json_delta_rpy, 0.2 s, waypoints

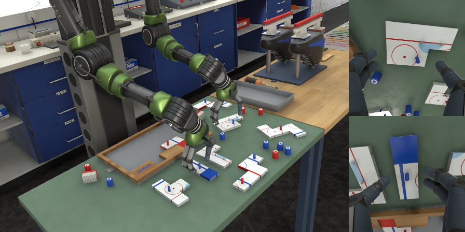R 524 -45 33, 0 0 -100, -3 -100 0, 58, tips 0 -38 145, 12 37 146, -12 37 146. L 418 253 50, 0 0 -100, 33 94 0, 103, tips 0 61 145, 12 -60 147, -12 -60 147. Base. Camera 1170 -701 693, -67 59 -46, 70 71 -10

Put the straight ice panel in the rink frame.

{"right": {"position": {"x": 0.5, "y": -0.7, "z": -6.7}, "thumb": {"thumb_x": 0.0, "thumb_y": -0.1, "thumb_z": 0.1}, "index": {"index_x": 0.0, "index_y": 0.3, "index_z": 0.0}, "middle": {"middle_x": 0.0, "middle_y": 0.3, "middle_z": 0.0}}, "left": {"position": {"x": -0.1, "y": 0.0, "z": 0.0}, "thumb": {"thumb_x": 0.0, "thumb_y": 0.3, "thumb_z": 0.0}, "index": {"index_x": 0.0, "index_y": -0.4, "index_z": -0.1}, "middle": {"middle_x": 0.0, "middle_y": -0.4, "middle_z": -0.1}}, "base": {"forward": -0.1, "left": 0.0, "turn_left": 0.0}}
